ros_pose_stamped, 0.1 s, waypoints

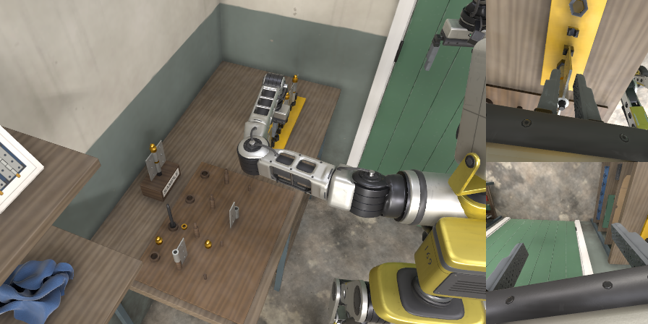R 403 -4 477, 0 0 -100, 0 100 0, 110. L 458 459 130, 0 0 -100, -27 -96 0, 19. Base. Camera -503 453 1082, 65 7 -76, 11 -99 0
right_pose: {position: {x: 0.4034, y: -0.0042, z: 0.4775}, orientation: {x: 0.000, y: 1.000, z: 0.000, w: 0.000}}
right_gripper: {position: 0.1100}
left_pose: {position: {x: 0.4577, y: 0.4591, z: 0.1298}, orientation: {x: -0.990, y: 0.138, z: 0.000, w: 0.000}}
left_gripper: {position: 0.0185}
base: {forward: 0.0000, left: 0.0000, turn_left: 0.000}

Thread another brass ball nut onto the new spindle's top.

right_pose: {position: {x: 0.4038, y: -0.0041, z: 0.4772}, orientation: {x: 0.000, y: 1.000, z: 0.000, w: 0.000}}
left_pose: {position: {x: 0.4451, y: 0.4638, z: 0.1748}, orientation: {x: -0.990, y: 0.142, z: -0.001, w: 0.002}}
left_gripper: {position: 0.0455}
base: {forward: -0.0003, left: -0.0002, turn_left: 0.001}
